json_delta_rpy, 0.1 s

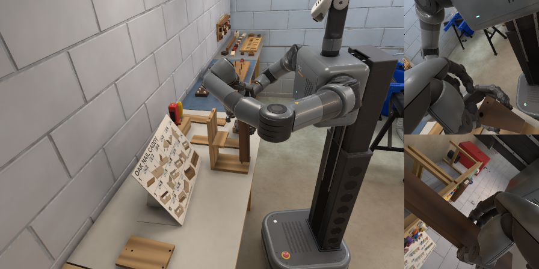R 366 -14 211, 29 95 -6, -95 29 -9, 42, tips 18 17 123, 26 76 125, 6 75 125, -15 73 121. L 366 -20 329, 0 1 -100, 74 67 0, 6, tips 17 -30 108, 25 -62 109, 6 -44 75, -13 -40 67. Base. Camera 535 985 892, 2 -82 -57, -100 3 -8

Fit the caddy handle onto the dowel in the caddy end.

{"right": {"position": {"x": -0.3, "y": 0.2, "z": -1.2}, "grip": 0.28}, "left": {"grip": 0.07}}
